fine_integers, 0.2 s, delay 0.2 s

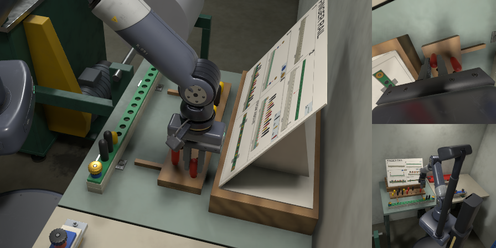R 537 -196 57, 1 0 -100, -92 40 -1, 17. Base. Camera 389 -804 745, 15 72 -67, 99 -16 4
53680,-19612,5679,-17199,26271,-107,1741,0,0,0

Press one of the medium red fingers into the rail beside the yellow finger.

53508,-19479,9884,-17200,26273,-101,839,-16,-2,0
